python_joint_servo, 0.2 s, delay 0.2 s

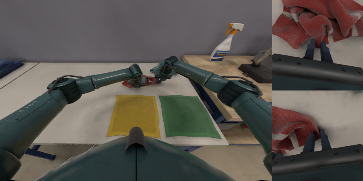R joints 72 27 -77 64 -113 67 37, 648 -170 839, 34 12 -93, 2 -99 -12, 17. L joints 73 10 -85 73 -131 71 58, 597 -10 838, 47 -7 -88, -15 -99 0, 17. Torso joints 359. Base. Head 0 46. Camera 110 0 1288, 70 0 -72, 0 -100 0
right.servo_j([1.260, 0.473, -1.339, 1.119, -1.967, 1.175, 0.641])
right.gripper.move(0.017)
left.servo_j([1.268, 0.170, -1.479, 1.269, -2.281, 1.239, 1.021])
left.gripper.move(0.017)
torso.move(0.359)
base.move(0.000, 0.000, 0.000)
head.move(0.001, 0.798)

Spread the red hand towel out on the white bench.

right.servo_j([1.257, 0.460, -1.342, 1.112, -1.973, 1.170, 0.648])
right.gripper.move(0.007)
left.servo_j([1.267, 0.163, -1.479, 1.258, -2.277, 1.240, 1.018])
left.gripper.move(0.007)
head.move(-0.001, 0.798)
